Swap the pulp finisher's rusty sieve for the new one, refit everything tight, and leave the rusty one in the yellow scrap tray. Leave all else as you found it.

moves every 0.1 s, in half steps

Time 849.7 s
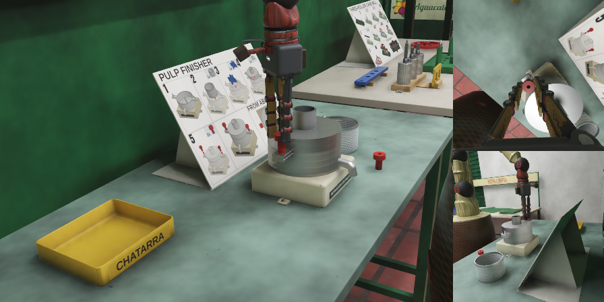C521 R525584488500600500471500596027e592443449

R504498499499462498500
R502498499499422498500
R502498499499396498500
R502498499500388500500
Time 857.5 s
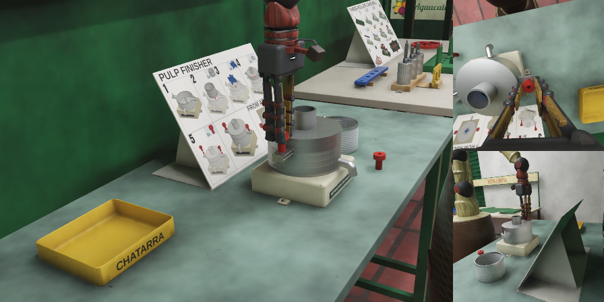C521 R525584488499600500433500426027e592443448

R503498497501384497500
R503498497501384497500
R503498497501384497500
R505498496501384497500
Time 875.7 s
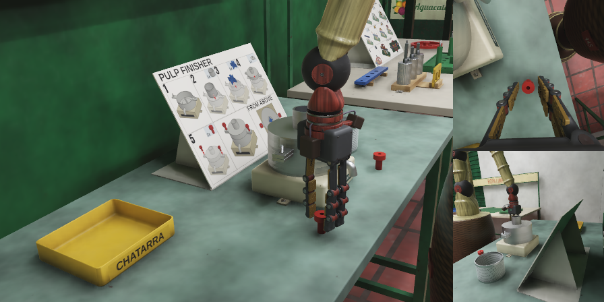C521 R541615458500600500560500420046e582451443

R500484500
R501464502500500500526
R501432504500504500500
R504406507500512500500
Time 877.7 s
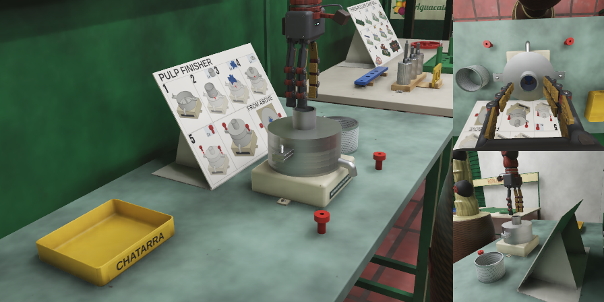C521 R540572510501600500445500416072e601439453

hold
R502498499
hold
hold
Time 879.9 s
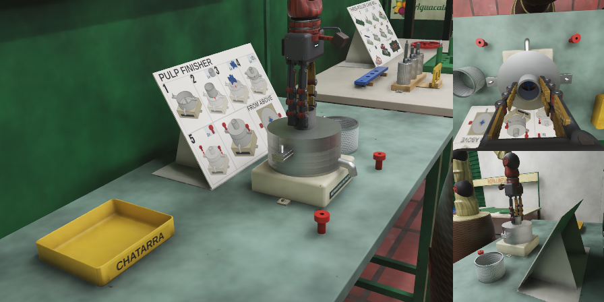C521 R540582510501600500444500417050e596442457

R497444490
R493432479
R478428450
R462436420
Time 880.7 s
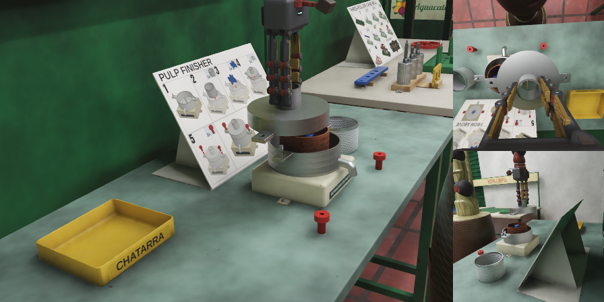C521 R527563484501600501444502417050e603436441

R441500380499500503500
R442514382
R445534385
R449548390
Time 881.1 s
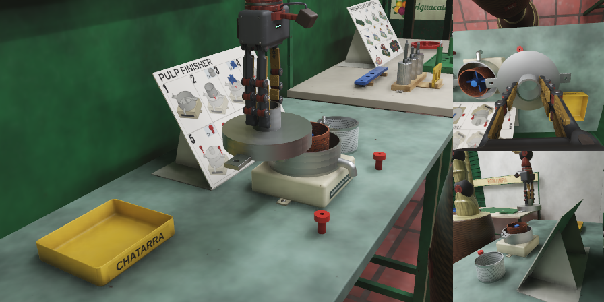C521 R515566460501600502444502417050e597437436

R453568399
R457580411
R464596427
R473606441
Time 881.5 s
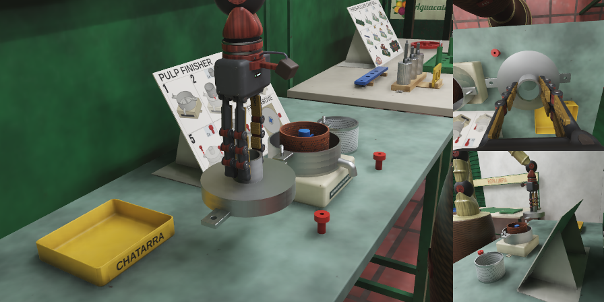C521 R505583442501600501444502417050e582443432

R483612459
R490608476
R499586490
R501558497
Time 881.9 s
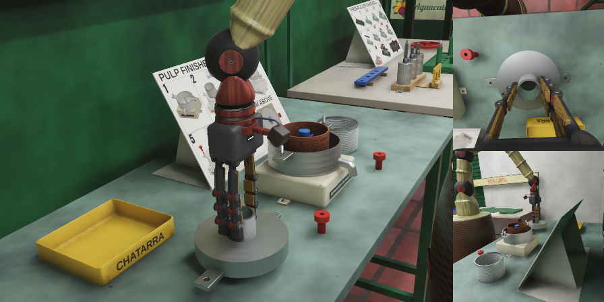C521 R502606435501600501444501417050e568454431

R503532501
R503518501
R503506501
R504502501
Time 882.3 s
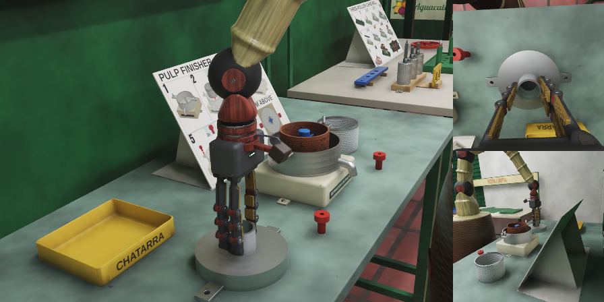C521 R502611435500600500444500417050e565457432

hold
hold
R504502501499500498522
hold
hold
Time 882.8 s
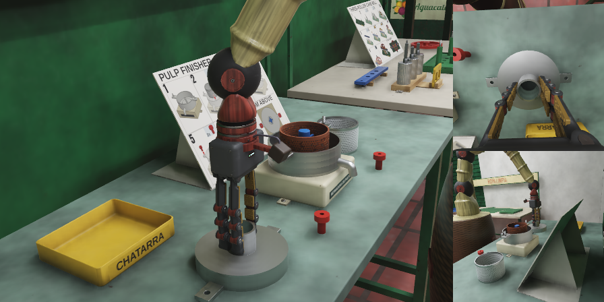C521 R502611435500600500444500417051e565457432

hold
R503498501
hold
hold
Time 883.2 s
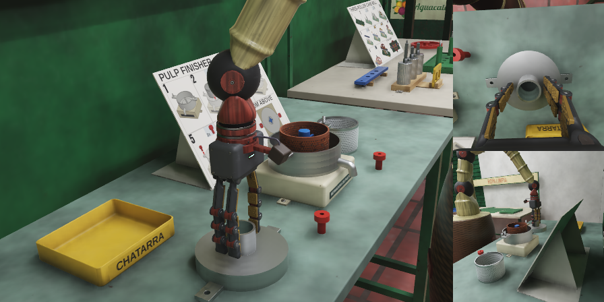C521 R502611435501600500444500417072e564457432

R503496501
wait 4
R503496503
hold
hold
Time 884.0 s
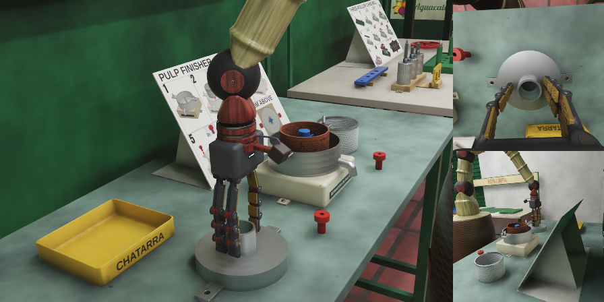C521 R502611436501600500444500417072e564457432

hold
R504482501
R505464503
R507442508
R513430521500500500471
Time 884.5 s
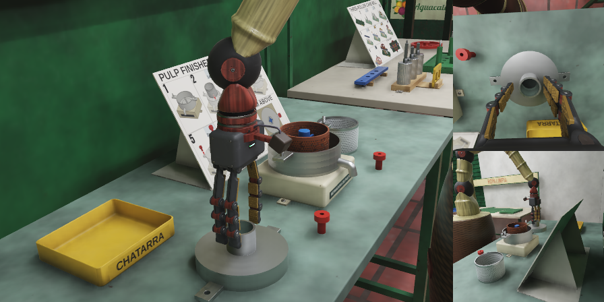C521 R503605436500600500444500417072e568454432

R523422547
R537422572
R549426594
R552428603502500499500
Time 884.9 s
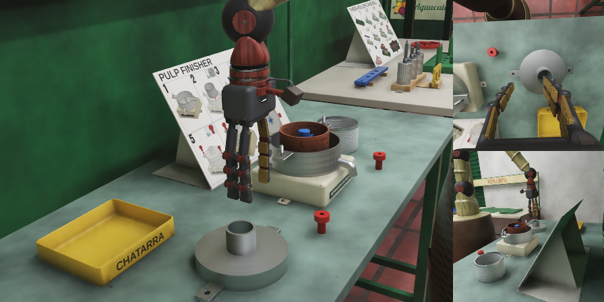C521 R509590449500600499444499417067e582445436

R556436610
R558444612
R560454615
R561462619
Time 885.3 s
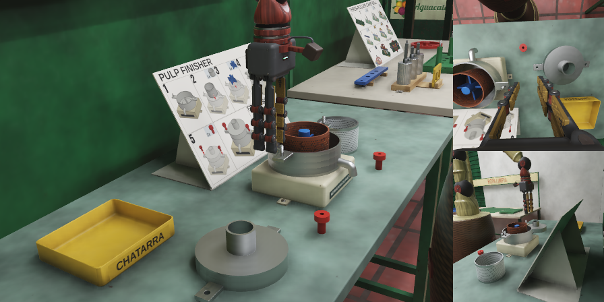C521 R519580468499600499444499417043e594440442

R563474621
R564482622
R561494621503498497500
R560506615
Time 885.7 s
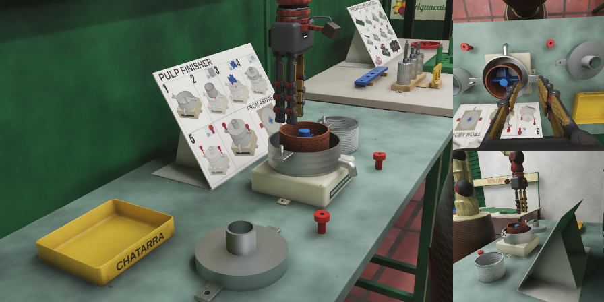C521 R531575493499600499444499417043e599439448

R548522592
R535530564
R519536534
R508534512
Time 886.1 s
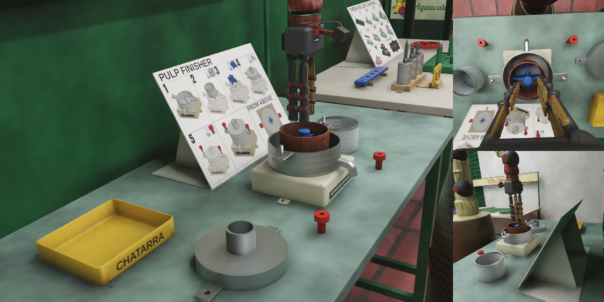C521 R540581510500600499445500417043e597442456

R504522499502500499500
hold
R501496497
hold
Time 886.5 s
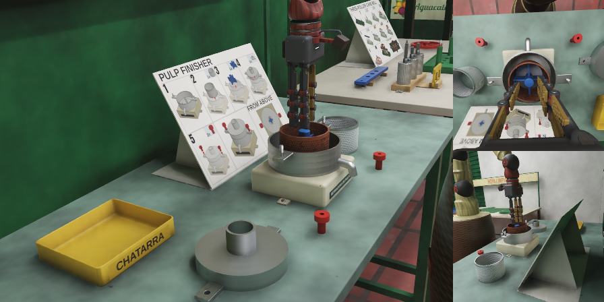C521 R540584510500600500445500417043e596443458

hold
hold
R499498498
R499498496
hold
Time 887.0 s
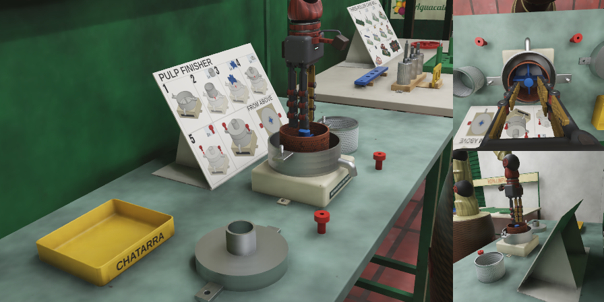C521 R540584510500600500445500417043e596443458

hold
hold
R504506499
R501516497
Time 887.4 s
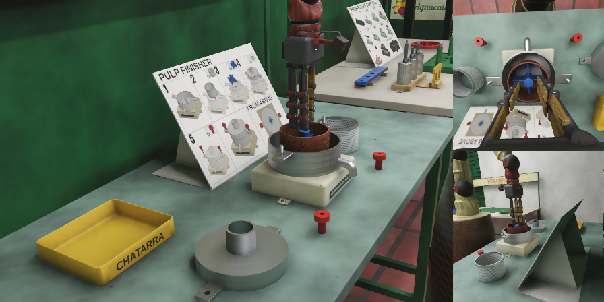C521 R540585510500600500445500417043e596443458

R501530497
R499536498500502500473
R502532499
R504520499
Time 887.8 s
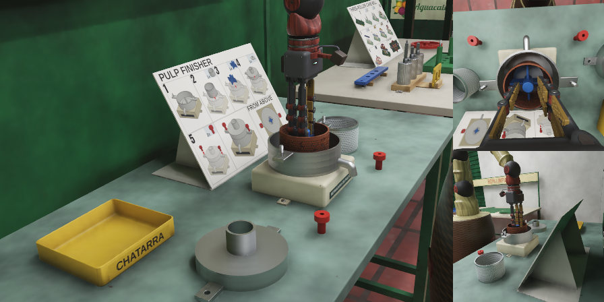C521 R539592510501600500444500417043e592446461

hold
R503500497
hold
hold
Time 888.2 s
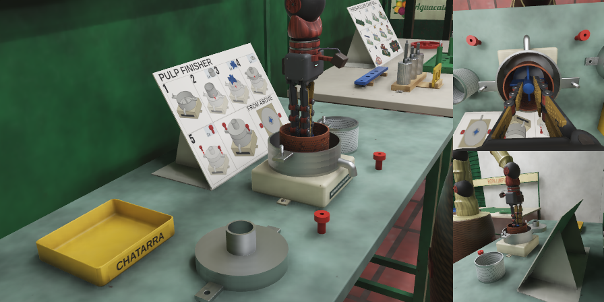C521 R540593510501600500444500417025e592447461

hold
hold
R501496497
hold
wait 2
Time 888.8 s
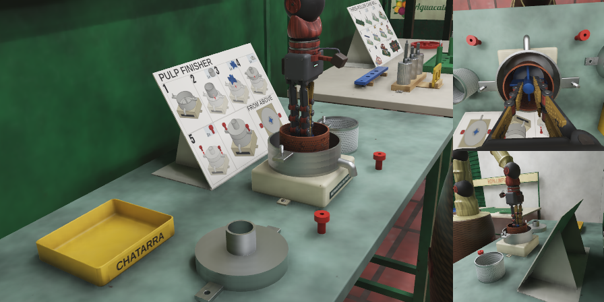C521 R540593510501600500444500417024e592447461

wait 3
R503480497
R503462497
R501432497
R501414496
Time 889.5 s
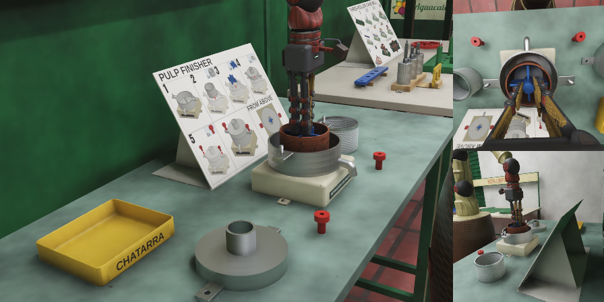C521 R540588510500600500444500417024e595444458

R494410494
R484422488500500500500
R454442475
R424458459
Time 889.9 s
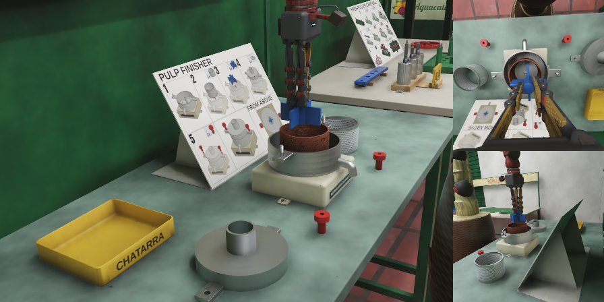C521 R536570508500600501444500417024e600439452

R399476446
R389488441
R390508436
R390524438
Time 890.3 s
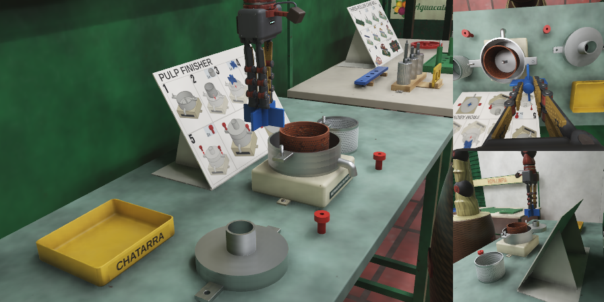C521 R517568498502600501444502417024e589442451

R400550443
R411572451
R429596460
R444608469
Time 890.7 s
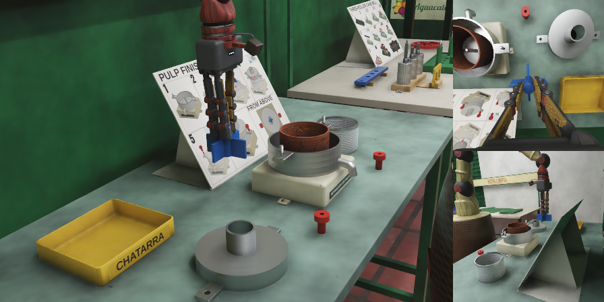C521 R495583486502600501444502417024e572451452

R467616481
R482610491
R497588497
R503560501
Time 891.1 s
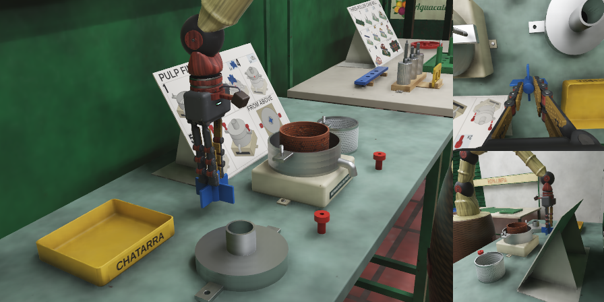C521 R489605483501600500444501417024e560463455

R503536503
R503520501
R504510501
hold
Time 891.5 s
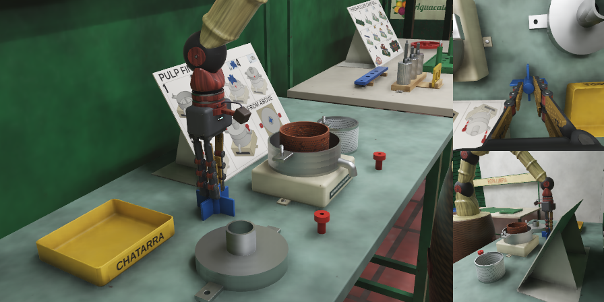C521 R489611483500600500444501417024e557466456

hold
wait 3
R502498499500500500519
hold
hold
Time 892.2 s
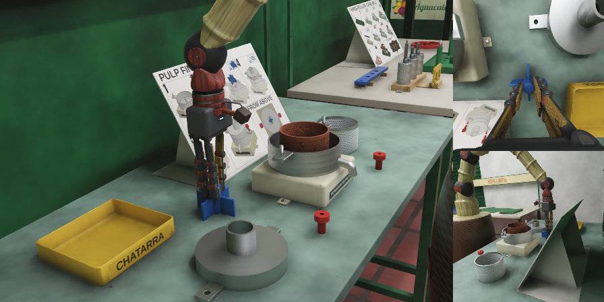C521 R489611483500600500444500417025e557466456

hold
hold
hold
hold
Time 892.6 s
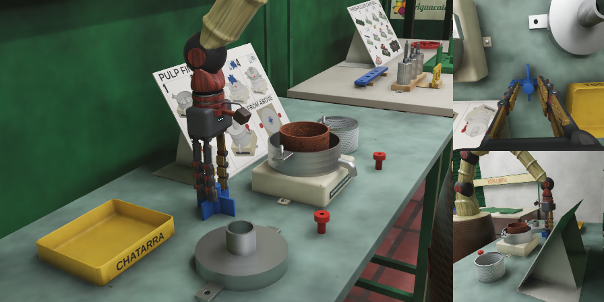C521 R489611483501600500444501417044e557466456

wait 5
R503496503
hold
hold
hold
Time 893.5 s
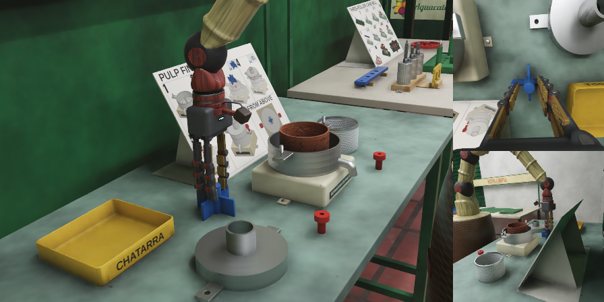C521 R489611483501600500444500417044e557466456

R502484499
R502466499500500500540
R504434501501500502540
R512410505500500500540
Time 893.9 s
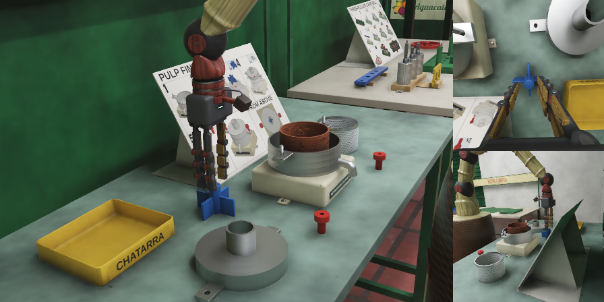C521 R490602483500600501444500417044e560462455

R525390513500500500540
R542386520499500498540
R561392533500500500540
R578406542499500498540
